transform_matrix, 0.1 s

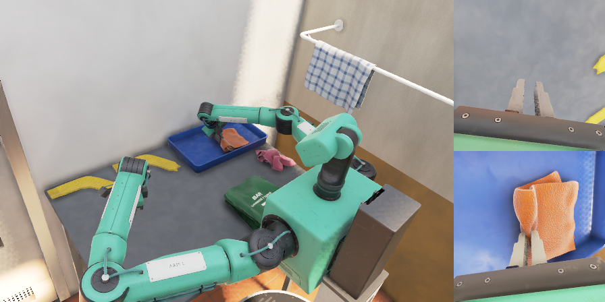R 779 -250 51, -2 -47 -88, -5 -88 47, 7. L 510 390 178, 17 0 -99, 92 -35 16, 16. Base. Camera -269 770 1100, 55 -57 -61, -67 -74 9
right matrix: 0.998 -0.055 -0.023 0.779 -0.059 -0.880 -0.471 -0.250 0.006 0.472 -0.882 0.051; gripper: 0.007
left matrix: 0.345 0.923 0.171 0.510 0.937 -0.350 -0.002 0.390 0.058 0.161 -0.985 0.178; gripper: 0.016
base: 0.000 0.000 0.000

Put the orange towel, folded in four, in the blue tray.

right matrix: 0.998 -0.054 -0.025 0.779 -0.059 -0.875 -0.480 -0.250 0.004 0.481 -0.877 0.051; gripper: 0.005
left matrix: 0.345 0.923 0.172 0.510 0.937 -0.350 -0.001 0.389 0.060 0.161 -0.985 0.179
